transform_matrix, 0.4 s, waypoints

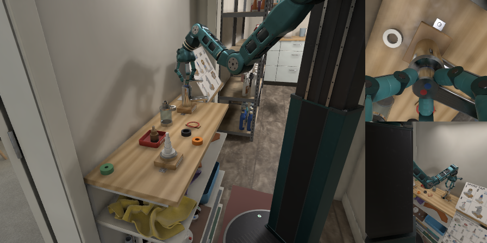R 233 -512 1071, 1 -1 -100, -66 75 -1, 25, tips 0 -20 153, 17 10 152, -20 11 153. Base. Camera 756 523 1381, -39 -82 -43, -90 44 -3
matrix: -0.748 -0.664 0.005 0.233 -0.664 0.748 -0.005 -0.512 -0.001 -0.007 -1.000 1.071; gripper: 0.025; thumb: 0.000 -0.020 0.153; index: 0.017 0.010 0.152; middle: -0.020 0.011 0.153
base: 0.000 0.000 0.000

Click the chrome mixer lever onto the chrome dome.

matrix: -0.748 -0.664 0.004 0.233 -0.664 0.748 -0.002 -0.512 -0.002 -0.005 -1.000 1.054; gripper: 0.010; thumb: -0.001 0.007 0.137; index: -0.013 -0.006 0.131; middle: 0.012 -0.011 0.129
